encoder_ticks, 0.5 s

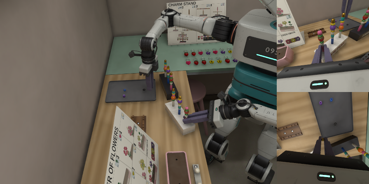R joints 115 95 -115 115 -92 91 -86, 336 -467 96, 0 0 -100, -96 -27 0, 13. L joints 78 10 -112 109 4 -37 -98, 395 -207 65, 37 -80 -48, -91 -42 0, 11. Torso joints 335. Base. Camera 1020 138 864, -53 -54 -66, -66 75 -9
3358,3126,744,3351,1003,3085,1073,13,2938,2165,775,3286,2094,1631,935,11,335,0,0,2048

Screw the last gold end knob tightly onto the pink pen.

3368,3051,790,3396,1060,3121,946,11,2938,2165,775,3286,2094,1631,935,9,335,0,0,2048
